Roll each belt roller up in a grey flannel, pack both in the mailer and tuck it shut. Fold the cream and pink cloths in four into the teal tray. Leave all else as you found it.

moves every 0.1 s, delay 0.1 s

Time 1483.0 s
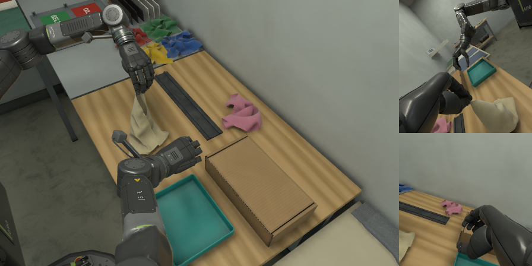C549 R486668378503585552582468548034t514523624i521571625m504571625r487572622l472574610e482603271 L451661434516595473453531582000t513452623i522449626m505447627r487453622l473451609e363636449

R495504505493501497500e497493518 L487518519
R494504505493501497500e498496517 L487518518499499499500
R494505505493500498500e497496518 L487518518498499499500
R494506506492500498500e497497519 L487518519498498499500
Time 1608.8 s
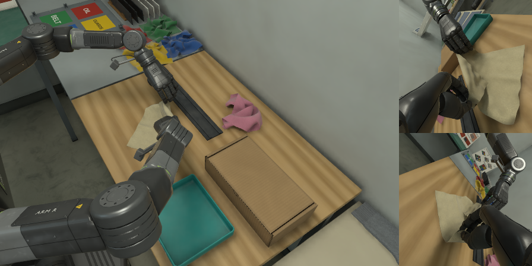C549 R476692407515596523451487586000t514545622i522557625m504556625r487551622l472553610e470618306 L469690456524597507447507584008t515465624i521441625m504441625r487441622l472440609e370642472

L499498499t500503500i500497500m500497500r500496500l500496500
L498497500t500501499i500498500m500498500r500498500
L497493501500499501500t500504500i500496500m500495500r500495500l500495500
L496489502500497502500t500502500i500498500m500498500r500498500l500498500
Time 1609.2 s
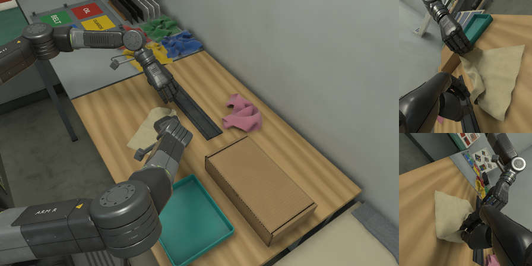C549 R476692407515596523451487586000t514545622i522557625m504556625r487551622l472553610e470618306 L468690456524597507447507584015t515468624i521438625m504438625r487437622l472436609e369641472

L494485502500494503500t500506500i500494500m500494500r500494500l500494500
L492484503500491504500t500502500i500498500m500498500r500498500l500498500
L492484502499490504500t500507500i500493500m500493500r500494500l500493500
L492487501499489504500
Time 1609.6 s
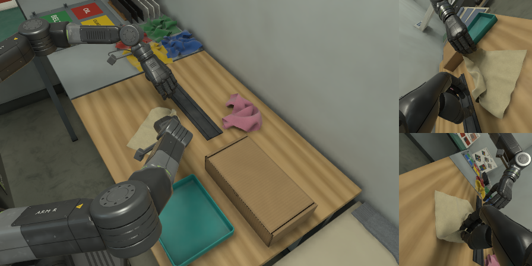C549 R476692407515596523451487586000t514545622i522557625m504556625r487551622l472553610e470618306 L466684458518598509438504579024t515473624i521434625m504433625r487433622l473431609e367637473

L493491497499488504500m500496500l500496500
L493494495499487504500
L491497493498486504500e493486502
L490497492498485503500
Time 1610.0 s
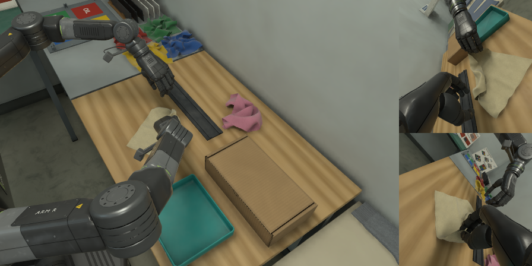C549 R476692407515596523451487586000t514545622i522557625m504556625r487551622l472553610e470618306 L463681457511599510425501566034t514478624i521429625m504429625r487429622l473426609e363632474

L489497490498484503500
L489498489498483504500
L489498488497482504500
L489498488497481503500
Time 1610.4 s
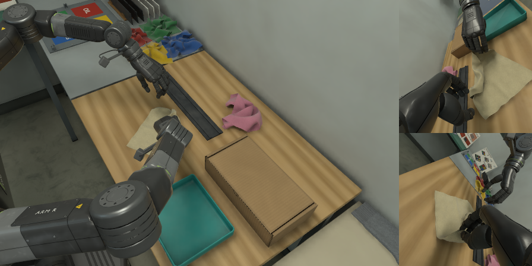C549 R476692407515596523451487586000t514545622i522557625m504556625r487551622l472553610e470618306 L458681453503600509412499547034t514478624i521428625m504429625r487429622l473426609e360626475

L489498487498481503500
L489498487498481502500e496482497
L490498487498482501500
L490498487498482501500
